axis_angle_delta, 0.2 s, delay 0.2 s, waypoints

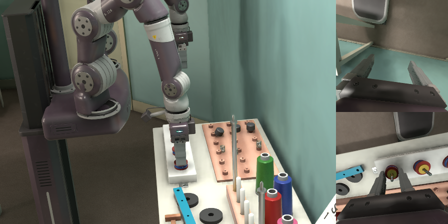R 284 -303 41, -1 1 -100, 2 100 1, 36. L 357 314 121, 0 0 -100, 0 100 0, 94. Base. Camera 198 -1622 776, 4 91 -41, 99 -8 -7

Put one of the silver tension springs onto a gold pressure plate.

right position: 3.5 2.5 4.0; rotation: -0.02 -0.02 1.00 6.3; gripper: 2.8
left position: 0.0 0.0 0.0
base: 0.0 0.0 0.1
